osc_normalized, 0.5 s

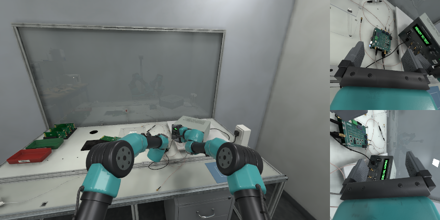R 946 -104 185, 77 57 -29, 22 19 96, 94. L 890 26 134, 95 -3 -31, 8 -93 36, 94. Camera 63 -2 692, 94 -2 -35, -2 -100 0

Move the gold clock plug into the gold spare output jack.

[-0.014, -0.010, 0.010, 0.000, 0.000, 0.000, -1.00, -0.011, 0.008, 0.013, 0.000, 0.000, 0.000, -1.00]
